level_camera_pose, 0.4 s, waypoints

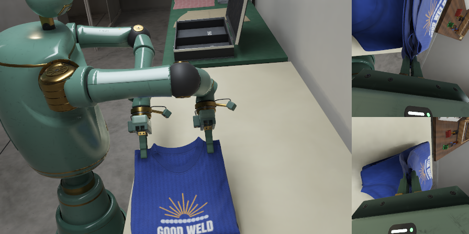R 46 681 941, 2 74 -67, 1 -67 -74, 8. L -166 682 942, 1 75 -66, 0 -66 -75, 6. Base. Camera 864, -5 50 86, 100 9 0
R512670485502574433501433426008 L458671486501575434500434425006 B500500500

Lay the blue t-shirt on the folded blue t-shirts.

R512685495502565424500424435008 L458685496501566425500425434003
